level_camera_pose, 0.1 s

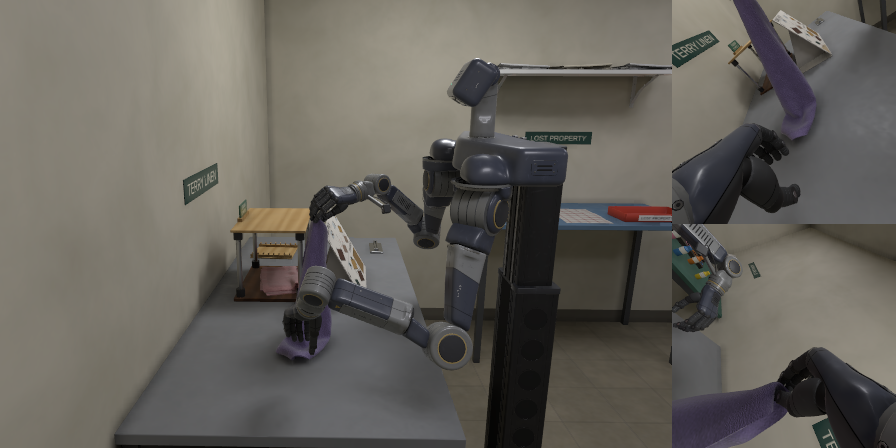R -52 350 1447, -73 67 -14, -36 -55 -76, 0, tips 17 42 124, 21 59 125, 4 55 128, -12 50 122, -28 51 109. L -66 582 1129, -3 100 9, 32 9 -94, 44, tips 15 -17 124, 21 -76 125, 4 -76 125, -12 -77 122, -28 -79 109. Base. Camera 1508, 0 24 97, 100 0 0
R487587612427567486464445424000t500500500i500500500m500500500r500500500l500500500 L484646532497600509532509406044t500500500i500500500m500500500r500500500l500500500 B500500500

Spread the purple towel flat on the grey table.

R488595621431571488461449423000t500519492i499491497m501490495 L483648538497600507532507406044m500501500l500499500
